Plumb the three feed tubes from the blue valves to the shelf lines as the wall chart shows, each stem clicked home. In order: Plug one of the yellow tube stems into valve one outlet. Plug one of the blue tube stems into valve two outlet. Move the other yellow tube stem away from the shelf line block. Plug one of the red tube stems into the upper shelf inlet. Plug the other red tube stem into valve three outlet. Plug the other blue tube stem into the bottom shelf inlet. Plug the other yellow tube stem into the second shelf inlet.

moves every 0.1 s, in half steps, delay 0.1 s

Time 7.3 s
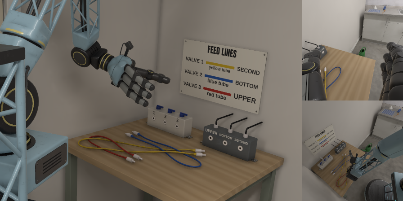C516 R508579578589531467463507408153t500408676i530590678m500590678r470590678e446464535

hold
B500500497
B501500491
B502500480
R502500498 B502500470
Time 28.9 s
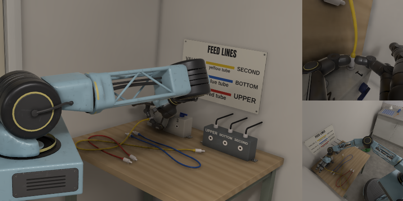C516 R509646691448570550445428543006t500484656i530595676m500514659r470595676e531565546

R509500508500504500500
R514500513500506500500
R517500519500506500500
R519500520502506500500
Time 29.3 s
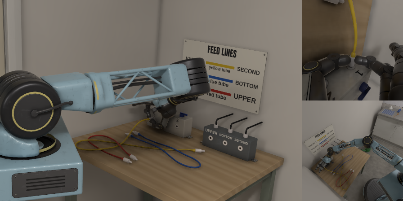C516 R509647691450570551446428545006t500484656i530595676m500513659r470595676e531565547

R518500522
R513500519500502500500
hold
hold
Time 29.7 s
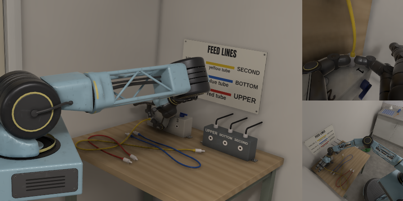C516 R510647692452570552447429546006t500484656i530595676m500513658r470595676e530564547

R506500509
R501500504
R500500502
R498500502
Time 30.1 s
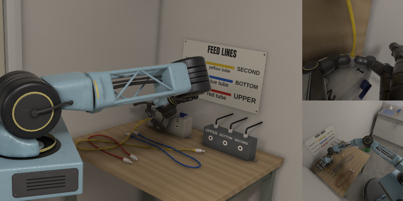C516 R510647692452570553447429546006t500484656i530595676m500513658r470595676e531564546

R498500502
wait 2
Rt500508496m500486493
Rt500501500m500499500
Rt500499500m500500501
Rm500501500
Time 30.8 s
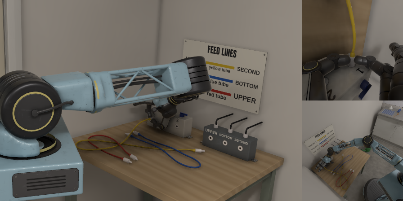C516 R510646692451570552447429546008t500482657i530595676m500514659r470595676e531564546

Rt500500499
Rt500499499m500501499
Rt500497500m500503500
Rt500497500m500504500
Rm500502500
Rt500498500
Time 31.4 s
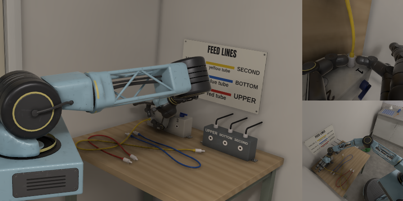C516 R510646692451570552447429546016t500479656i530595676m500517659r470595676e531564546

R501498496t500499500
R505492493t500500501
R513480482i500508496m500501500r500508496
R524464468t500501501i500519490m500501501r500519490e523482462
R527456462i500520488r500520488e526480456
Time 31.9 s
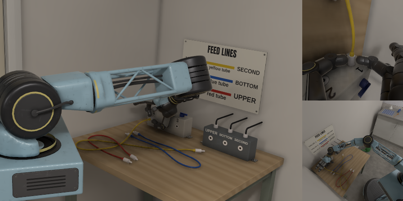C516 R511645691451570552447429546017t500478657i530597675m500518659r470597675e532563545

R522462469i500517488m500501501r500517488e518478467
R510476481i500512491r500512491e510482481
Ri500508494r500508494e503492492
Ri500504496m500501500r500504496
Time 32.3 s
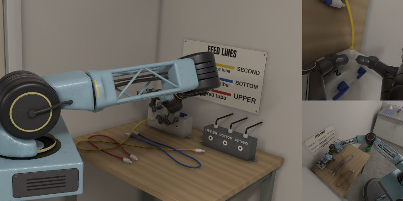C516 R515638685451570553447429546017t500479657i530620661m500519660r470620661e536558538

hold
R500500500i500501499r500501499
R500498498i500505496r500505496
R493496495503494494500i500505496r500505496
